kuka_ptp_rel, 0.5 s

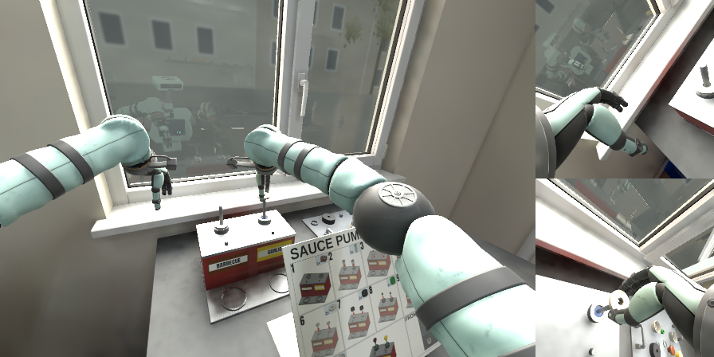R joints 117 29 -93 36 109 -84 77, 746 -129 228, 0 0 -100, 94 -33 0, 32, tips 13 16 104, 19 60 105, 5 62 105. L joints 106 42 -65 55 98 -89 62, 721 143 247, -1 -1 -100, -100 3 1, 66, tips 12 0 105, 20 -78 105, 6 -79 105. Torso joints 181. Base. Head -12 11. Camera 202 -19 514, 90 -20 -39, -20 -98 4

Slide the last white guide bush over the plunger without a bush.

R: PTP_REL {A1 -2.40, A2 1.69, A3 -5.50, A4 6.38, A5 -1.45, A6 6.62, A7 3.40}
R: GRIP(17.1)
R: SET_thumb({thumb_x -1.5, thumb_y 0.1, thumb_z 0.0})
L: PTP_REL {A1 -0.04, A2 -0.07, A3 -0.01, A4 -0.11, A5 -0.03, A6 0.06, A7 -0.07}
L: GRIP(65.8)
